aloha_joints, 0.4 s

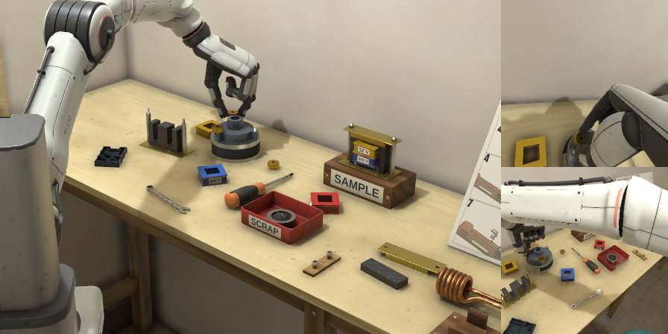R joints 21 41 62 -59 77 60, 713 -377 87, 3 0 -100, 0 -100 0, 8, tips 21 44 176, 22 86 178, 9 62 95, -14 58 84, -30 58 76. Torso joints 371. Base. Camera -1066 -263 799, 90 -8 -43, -8 -100 1
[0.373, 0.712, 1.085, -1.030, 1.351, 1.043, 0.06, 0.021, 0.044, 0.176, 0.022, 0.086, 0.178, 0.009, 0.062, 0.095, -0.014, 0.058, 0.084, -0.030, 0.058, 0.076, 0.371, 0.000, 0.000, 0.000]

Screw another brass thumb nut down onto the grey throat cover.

[0.344, 0.974, 0.640, -1.260, 1.916, 1.055, 0.00, 0.024, 0.057, 0.173, 0.024, 0.074, 0.174, 0.009, 0.063, 0.090, -0.015, 0.059, 0.080, -0.030, 0.059, 0.072, 0.371, 0.000, 0.000, 0.000]
